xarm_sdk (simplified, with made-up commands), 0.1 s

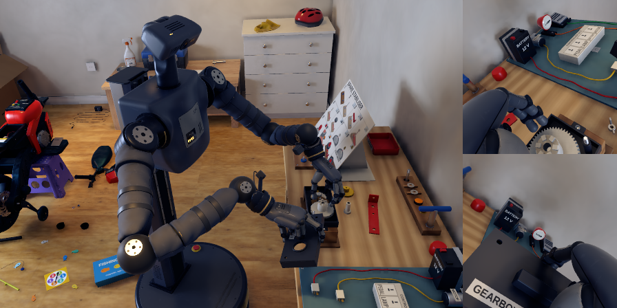R 561 -191 190, 34 2 -94, 93 14 34, 88, tips 15 -2 124, 24 101 125, 6 100 125, -10 43 56, -22 41 51. L 568 44 143, -5 -29 -96, -99 15 0, 46, tips 15 -16 125, 24 -77 126, 6 -77 125, -10 -40 66, -22 -39 60. Base. Camera 744 -943 990, -38 74 -56, 90 42 -6
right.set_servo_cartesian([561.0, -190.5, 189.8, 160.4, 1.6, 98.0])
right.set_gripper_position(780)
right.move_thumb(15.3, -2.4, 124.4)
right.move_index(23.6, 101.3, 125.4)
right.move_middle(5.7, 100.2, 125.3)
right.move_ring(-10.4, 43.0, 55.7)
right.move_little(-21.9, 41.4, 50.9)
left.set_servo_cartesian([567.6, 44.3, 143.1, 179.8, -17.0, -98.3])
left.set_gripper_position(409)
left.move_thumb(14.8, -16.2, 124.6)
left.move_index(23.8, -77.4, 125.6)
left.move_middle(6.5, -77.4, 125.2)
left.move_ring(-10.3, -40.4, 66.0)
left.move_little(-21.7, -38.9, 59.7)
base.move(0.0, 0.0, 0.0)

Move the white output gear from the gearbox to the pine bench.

right.set_servo_cartesian([560.9, -190.5, 190.2, 160.4, 1.6, 98.0])
right.set_gripper_position(647)
right.move_thumb(18.3, 50.7, 116.6)
right.move_index(22.1, 73.5, 128.4)
right.move_middle(5.4, 73.3, 123.3)
right.move_ring(-10.6, 43.3, 55.5)
right.move_little(-21.4, 41.3, 50.8)
left.set_servo_cartesian([567.8, 44.2, 127.9, 179.8, -17.0, -98.3])
left.set_gripper_position(413)
left.move_thumb(14.8, -15.4, 124.1)
left.move_index(23.8, -78.3, 125.3)
left.move_middle(6.4, -76.9, 124.6)
left.move_ring(-10.4, -40.5, 66.0)
left.move_little(-21.5, -39.0, 59.7)
